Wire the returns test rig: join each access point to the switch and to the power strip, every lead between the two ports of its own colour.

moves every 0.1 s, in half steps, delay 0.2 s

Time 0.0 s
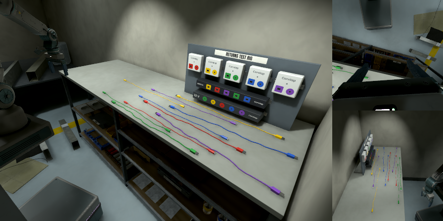C531 R329596517500600500408500538110e320495441

hold
R500494500
R500480500e500482500
R500462500e500464500
R500448500e499452498
R500448500e500454497
R500450500e500456497
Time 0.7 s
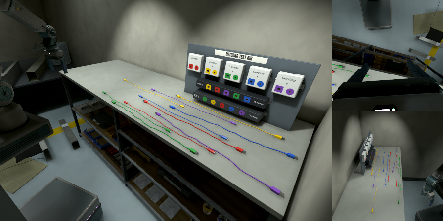C531 R329591517500600500408500538110e320491441

R502458499e500456500
R502470499e501458507
R500488500
hold
hold
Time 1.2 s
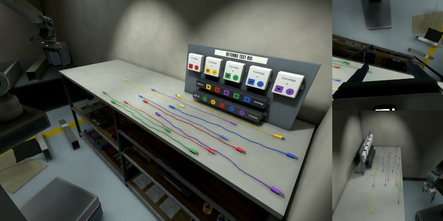C531 R329580517500600500408500538110e320480440

hold
hold
hold
B500500497
B500500489
B500500478
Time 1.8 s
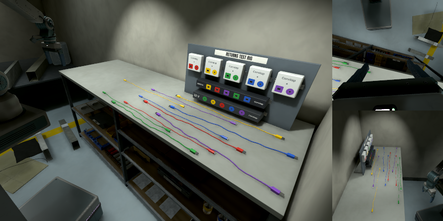C531 R329581517500600500408500538110e320479441

B500500467
R503500500 B500500458
B500500450
R502500499 B499500442
R502500499 B499500434
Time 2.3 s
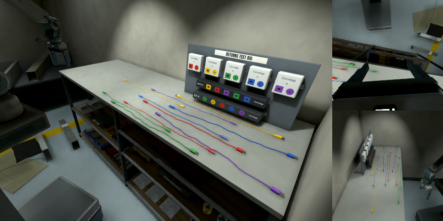C531 R340581515500600500412500547110e323479440

B500500428
R502498499 B500500422
B500500418
B499500413
B500500411
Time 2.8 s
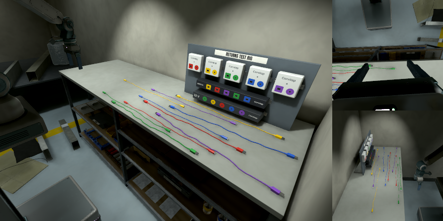C531 R367581505500600500425500567110e332479437

B499500409
B500500410
R502500499 B499500411
B500500413
B499500416
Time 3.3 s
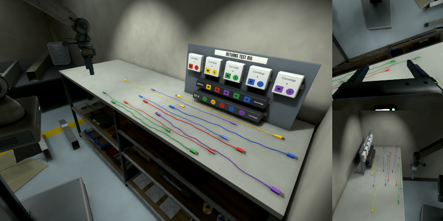C531 R396580483500600500449500586110e342479429

B500500420
R498500501 B500500426
B500500433
B499500441
B499500449
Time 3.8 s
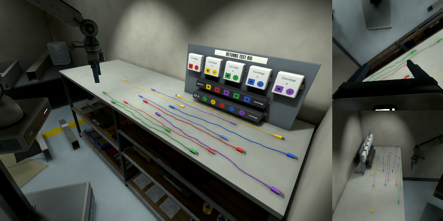C531 R416581457500600501474499597110e350479419

B500500458
B500500467
B500500477
R498500501 B500500487
R497500503 B502500494
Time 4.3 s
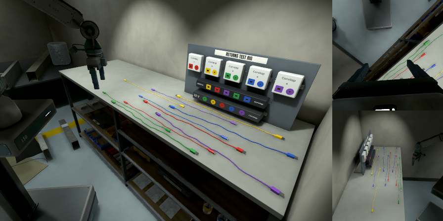C531 R424581440500600501490499599110e352479412

R500500503 B508500491
B517500480
B528499466
R505502496 B538498454
B547498444
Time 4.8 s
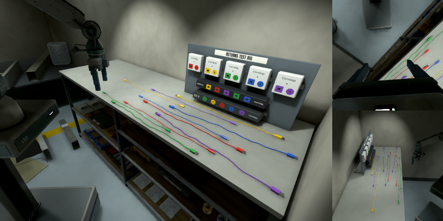C531 R429580435500600500494500600110e356479411

B554497437
B561496429
B566495421
R502500496 B570495418
B572494416
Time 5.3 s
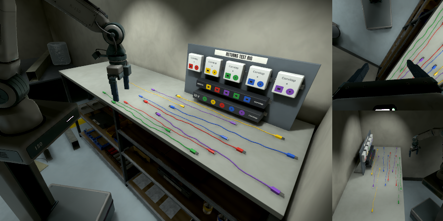C531 R460581409500600500516500599110e381479401

B573494415
B572494415
B569495419
B566495424
B561495429
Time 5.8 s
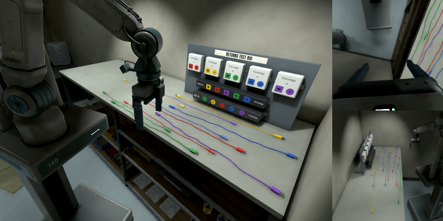C531 R493581362500600500544500590110e414479379

B554496437
B546497447
R498498504 B537498459
B528498469
B518499480
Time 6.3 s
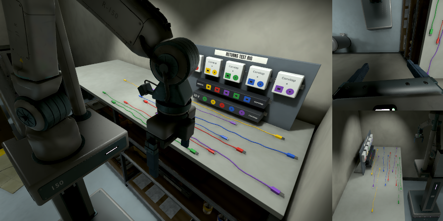C531 R508581321500600500563499578110e436479354

hold
R498498504 B502499502
B501499509
B503499516
B505499525
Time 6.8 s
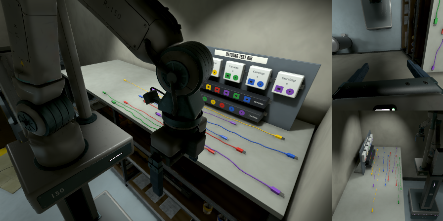C531 R510580313500600500566499575110e441479346

B507499533
R500500503 B509499541
B511500549
B512500557
B513500564
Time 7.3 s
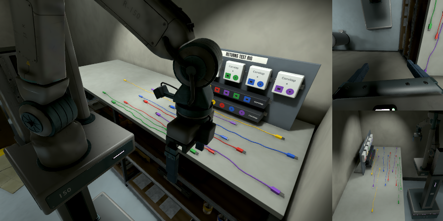C531 R517581322500600500559499581110e445479348

B514500570
R501500502 B515500576
B516500582
B517501586
B518501590
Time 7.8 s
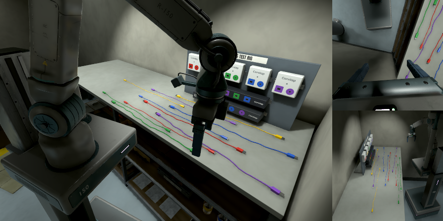C531 R530581344500600500540499592110e453479353

B519501594
B519501597
B520501599
B520502601
B521502601
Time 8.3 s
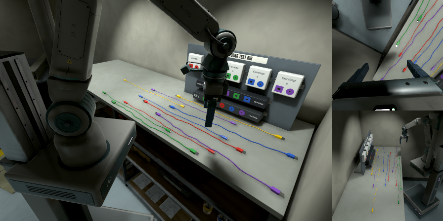C531 R539581377500600500511500599110e462479363

B520502601
B520502598
B519502596
B519502593
B519502590
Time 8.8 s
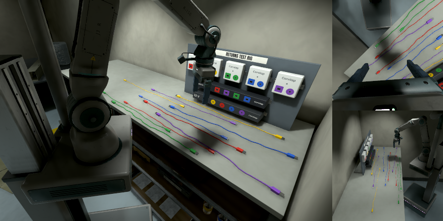C531 R537581414500600500479500598110e468479376

B518502586
B517502582
B516501577
B515501570
B513501564
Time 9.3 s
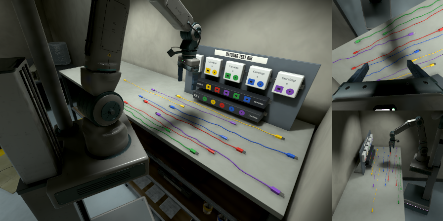C531 R525581445500600500452500588110e470479390

B512501558
B510501551
R502500499 B509501543
B508501535
B506501526
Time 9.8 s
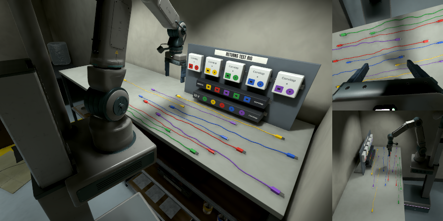C531 R512581464500600500436500576110e469479399

R502500499 B504501519
B502501511
hold
R502500499
hold
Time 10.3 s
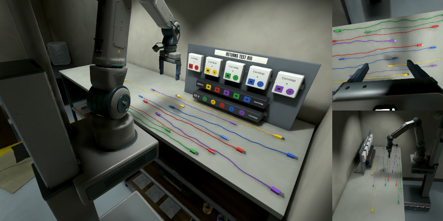C531 R506581470500600500430500571110e468479403

hold
hold
R516506516500500500460 B500500500
R531514531502504499460
R548528548503520497460
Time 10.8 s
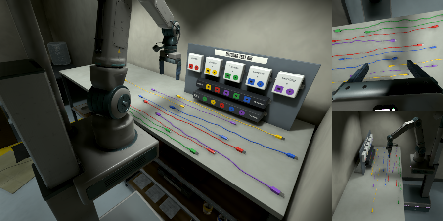C531 R506581470500600500430500571110e468479403

R554538551505538493460
R543542542505550490460
R530542529505554488485
R521540522507556486500
R520540520507556486500
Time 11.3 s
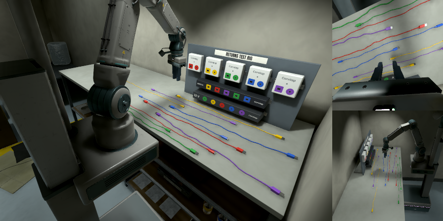C531 R517589481505600502451500587024e473484415

R521544522504556486500
R521548522501558486500
R521554522501558486500
R521558519500558487500
R521562519498556486500
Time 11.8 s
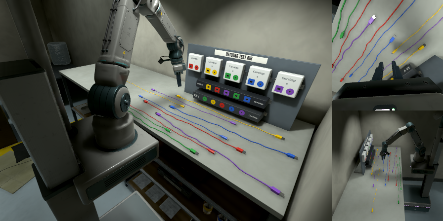C531 R522600486517599500499500600024e471490426

R522566520497556487500
R521570522496556485500
R522572520495556488500
R520574517494554490500
R517572517495548491500
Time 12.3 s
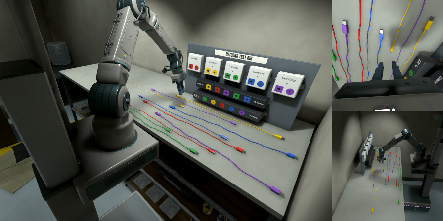C531 R527616491525596487546500589024e468504445

R512562511496532493500
R507546505497516497500
R502524499
hold
hold
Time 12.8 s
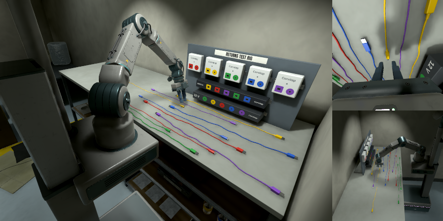C531 R530631494524594476570500571024e468521459

hold
R500500500
R497508505
R492520512502498499500
R490530513
R494528508
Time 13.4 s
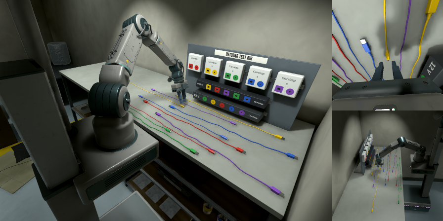C531 R530632494524594476570500572024e468522459

R498520504
hold
hold
hold
hold
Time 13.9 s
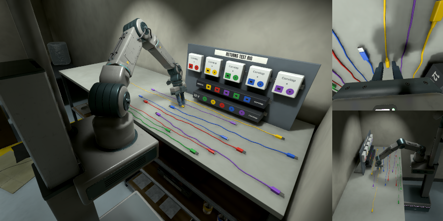C531 R529638496525594476569500572024e468526462

hold
R500502500
R500506500
R500510500
R502510499
R502510499
R500510500
